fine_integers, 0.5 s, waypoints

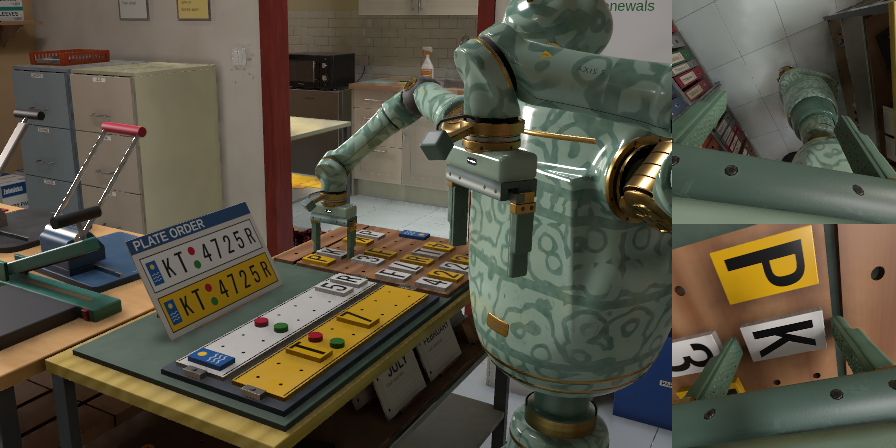R 155 -702 36, 2 1 -100, 56 -83 0, 91. L 364 266 357, 0 0 -100, 0 -100 0, 110. Base. Camera 839 952 629, -37 -89 -28, -92 39 -1
15501,-70185,3584,-29965,-9191,-310,9097,36446,26576,35687,31414,-3,-41,11000,0,0,0

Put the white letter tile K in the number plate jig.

15483,-70180,3557,-29915,-9125,-148,6500,36443,26620,35679,31406,2,-14,11000,17,10,0
